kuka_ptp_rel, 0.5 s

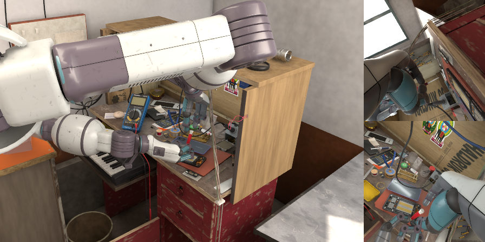R joints 118 26 -125 99 65 -44 77, 722 1 949, -16 4 -99, 96 22 -15, 18, tips 21 31 153, 22 85 155, 9 54 93. L joints 40 33 -59 105 -38 -31 -6, 712 14 857, 97 18 -19, -18 98 1, 0, tips 25 -53 132, 27 -75 135, 8 -56 79. Torso joints 524. Base. Camera -73 -853 1592, 58 66 -47, 76 -65 3

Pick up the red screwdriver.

R: PTP_REL {A1 -0.06, A2 -0.01, A3 0.04, A4 0.02, A5 -0.13, A6 0.00, A7 0.12}
R: GRIP(18.7)
L: PTP_REL {A1 -0.08, A2 0.03, A3 0.05, A4 0.00, A5 -0.11, A6 0.05, A7 0.01}
L: GRIP(0.5)
